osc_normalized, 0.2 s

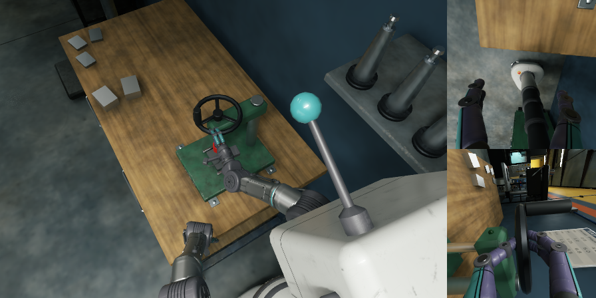R 548 -84 323, 99 -12 0, 0 -1 100, 9, tips 0 -10 94, 8 11 97, -8 11 96. L 310 97 133, 0 0 -100, 0 -100 0, 83, tips 0 50 96, 8 -49 97, -8 -49 97. Camera 100 157 1110, 42 -26 -87, -52 -86 1

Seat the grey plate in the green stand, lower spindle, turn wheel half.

[-0.005, -0.017, -0.006, 0.003, -0.001, -0.013, 1.00, 0.000, 0.000, 0.000, 0.000, 0.000, 0.000, 0.000, 0.000, 0.000, 0.000, 0.000, 0.000, 0.000, 0.000, 0.000, -1.00, 0.000, 0.000, 0.000, 0.000, 0.000, 0.000, 0.000, 0.000, 0.000]
